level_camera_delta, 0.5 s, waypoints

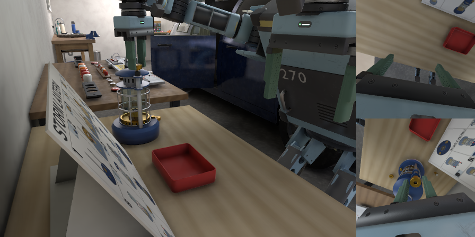R -112 110 694, 1 100 0, -44 0 -90, 35. L 185 111 359, 0 100 0, -48 0 88, 110. Base. Camera 349, 0 36 93, 100 0 0

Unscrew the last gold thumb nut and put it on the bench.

R500500500501630500500 L500500500
